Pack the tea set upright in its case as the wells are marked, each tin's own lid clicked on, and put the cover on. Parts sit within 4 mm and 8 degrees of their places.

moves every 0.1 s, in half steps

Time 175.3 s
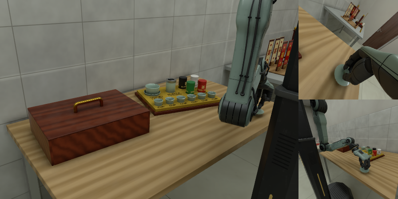C523 R636627538503600503574496567012t519538649i531568650m508568650r486549575e575588438

R435452520500498500500r500500497
R409458528500496500500t501512497m500495498r500501497
R401466531500492500500t501513496i498493497r500501497
R398470532499490502500t501515496m499494497r500501497
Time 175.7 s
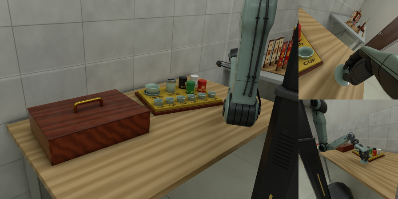C523 R616619544504600503571495570012t519537649i531568650m509568650r486550571e578588437

R397474533499490502500r500501497
R397478533500488503500r500501497
R396480532500488503500t502514496i498492498r500501498
R396480532499488502500
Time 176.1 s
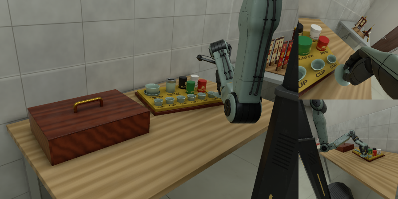C523 R594614551504600503566495575012t519537649i531568650m508568650r486551568e581589442

R396480535499488502500
R396480535500488503500
R394480534500488503500
R396480532499488502500
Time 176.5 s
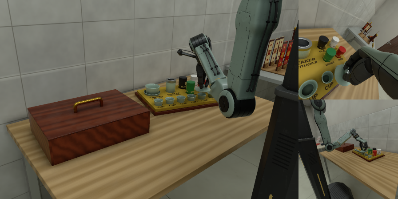C523 R571610558503600503559495581012t519537649i531568650m508568650r486551568e580589453

R397480533499488502500
R397478533500488503500
R396480532500488503500
R397480533499488502500
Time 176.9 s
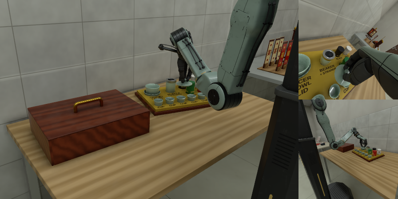C523 R548605565503600504552495585012t519537649i531568650m508568650r486551568e572587465

R397482533499488502500
R396486532500488503500
R396492532500488503500
R398502532499492502500m500495498r500501500
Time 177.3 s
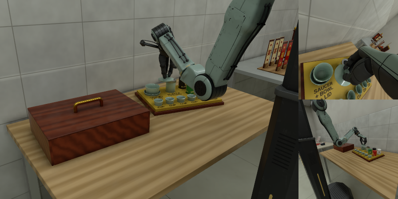C523 R525603572502600503544496590012t519537649i531568650m508568650r486551568e561583477

R401516531500494500500
R423530523502496501500
R457540512
R485534506
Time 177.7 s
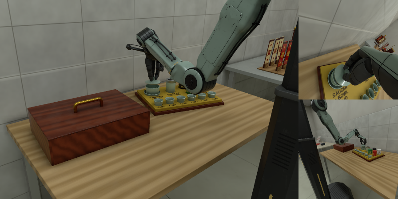C523 R510610577503600503543496590012t519537649i531568650m508568650r486552568e553579482

R499518502
hold
Rt502510497i499493497m500497499
hold
